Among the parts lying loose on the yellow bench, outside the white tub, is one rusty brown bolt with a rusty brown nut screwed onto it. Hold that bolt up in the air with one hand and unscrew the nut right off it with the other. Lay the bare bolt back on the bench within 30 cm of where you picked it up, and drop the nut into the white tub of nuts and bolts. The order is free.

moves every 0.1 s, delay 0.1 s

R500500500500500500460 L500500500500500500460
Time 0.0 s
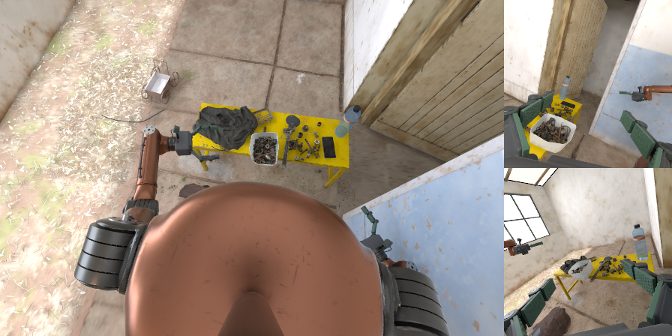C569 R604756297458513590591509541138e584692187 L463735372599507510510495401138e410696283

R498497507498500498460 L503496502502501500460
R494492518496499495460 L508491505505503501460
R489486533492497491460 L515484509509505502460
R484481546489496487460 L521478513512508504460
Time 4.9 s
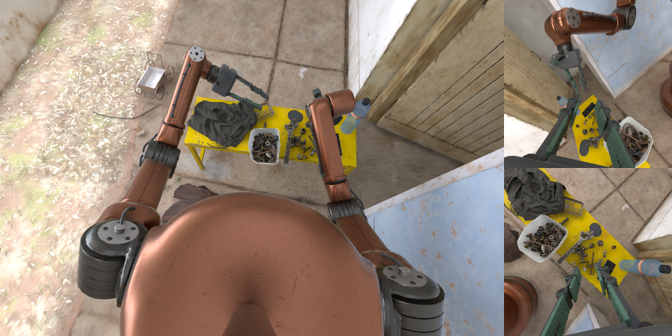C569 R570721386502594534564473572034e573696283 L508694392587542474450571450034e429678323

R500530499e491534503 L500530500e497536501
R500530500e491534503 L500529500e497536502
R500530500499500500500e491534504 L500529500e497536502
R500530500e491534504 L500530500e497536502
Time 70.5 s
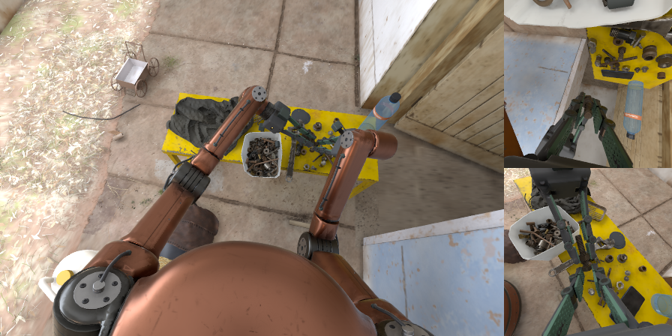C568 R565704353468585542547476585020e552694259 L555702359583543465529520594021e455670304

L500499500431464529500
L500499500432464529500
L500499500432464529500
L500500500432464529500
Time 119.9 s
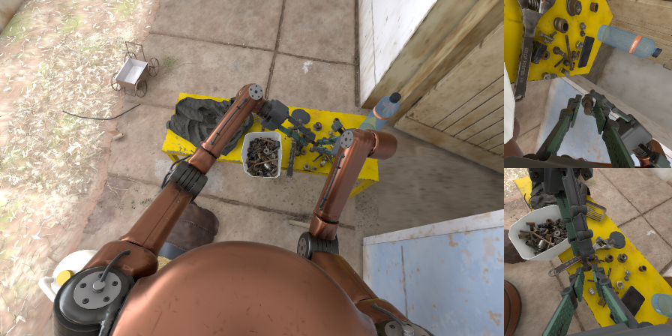C568 R565704353468585542547476585020e552694259 L552701360583543465548413506031e452670305

L500500499500500500486
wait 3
L501499500
hold
hold
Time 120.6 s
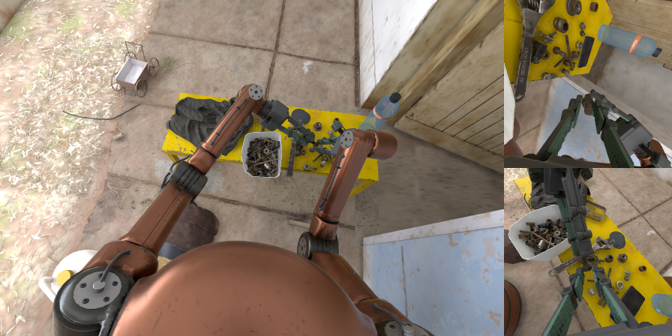C568 R565704353468585542547476585020e552694259 L552701360583543465548413506021e452670305

hold
L500499500497498501500
L500499500480489508500
L500499500460479517500
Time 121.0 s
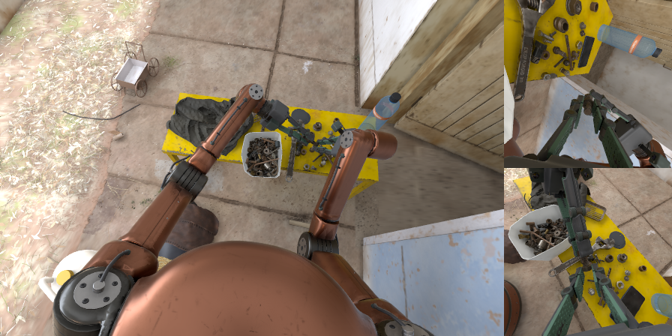C568 R565704353468585542547476585020e552694259 L552701360583543465549414511021e452670305

L500499500444470524500e498500501
L500499500436466527500
L499499500433465529500
L499500500432464529500
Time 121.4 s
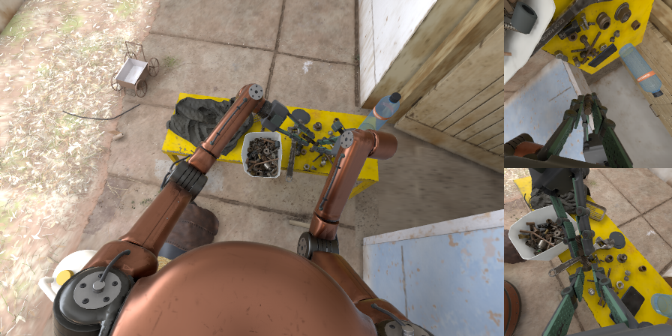C568 R565704353468585542547476585020e552694259 L552701360583543466553454571021e452670305

L499500500431464529500
L500500500431464529500
L500499500431464529500
L500499500431464529500
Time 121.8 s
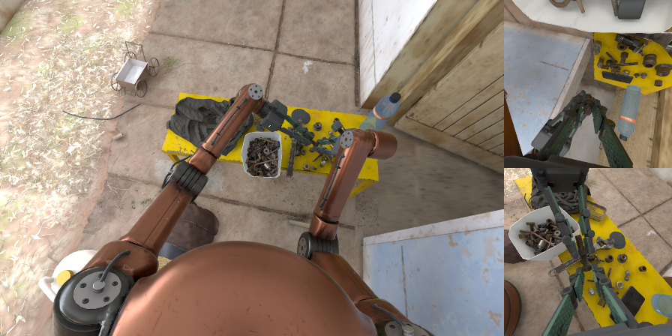C568 R565704353468585542547476585020e552694259 L552701360583543465523530593021e453670304

L500499500432464529500
L500499500432464529500
L500500500432464529500
L500500500431464529500
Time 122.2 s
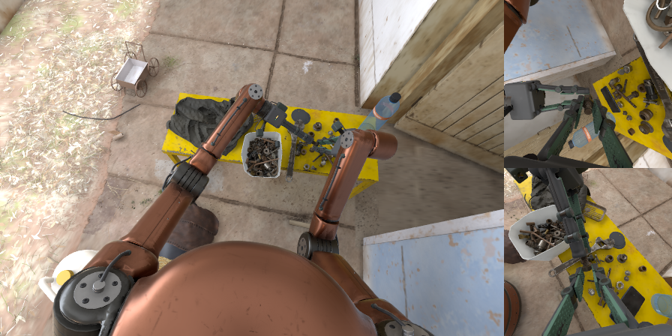C568 R565704353468585542547476585020e552694259 L552701360583543465477584548021e454671304

L500500500431464529500
L500499500431464529500
L500499500432464530500
L500499500432464530500
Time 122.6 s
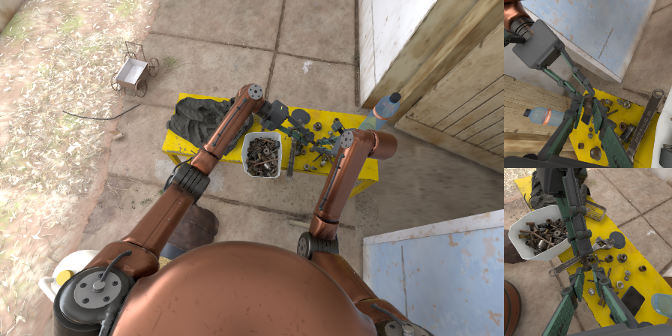C568 R565704353468585542547476585020e552694259 L552701360583543465447579469021e455671303

L500499500432464530500e500502499
L499500500431463529500
L499500500431463529500
L499500500431463529500
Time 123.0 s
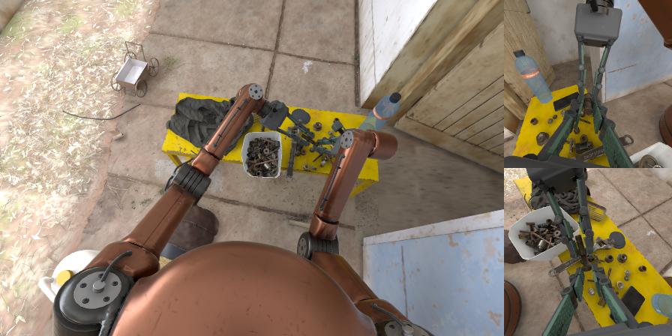C568 R565704353468585542547476585020e552694259 L552701360583543466455517412021e455672303

L500499500432464529500
L500499500435466528500
L500500500452474521500
hold
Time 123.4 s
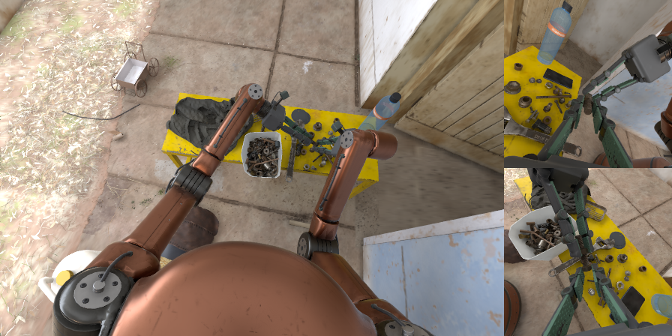C568 R565704353468585542547476585020e552694259 L552701360583543465493446416021e457672302

L500500500488493505500
hold
hold
hold
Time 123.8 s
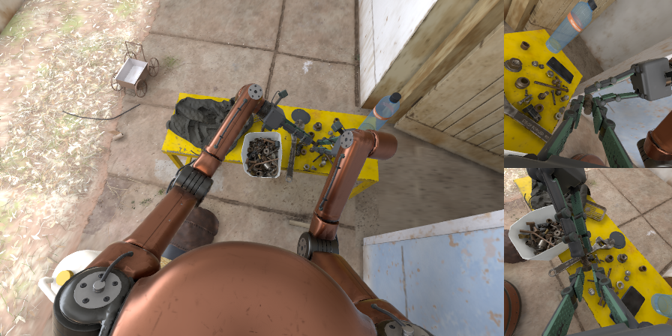C568 R565704353468585542547476585020e552694259 L552701360583543465500437422021e457672302

L500499500500500500510
hold
hold
hold
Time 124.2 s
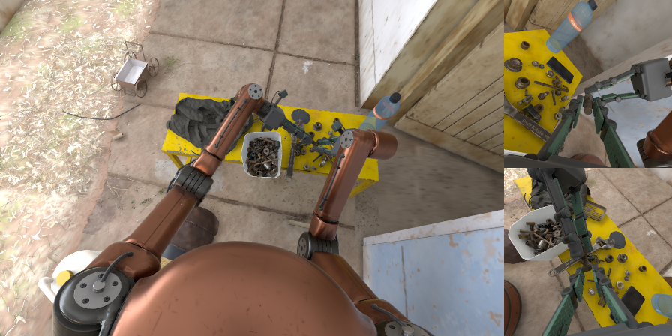C568 R565704353468585542547476585020e552694259 L552701360583543465500437422031e457672302

L500499499504501499500
L500500499520510492500
L500500499540520483500
L500500500557529476500
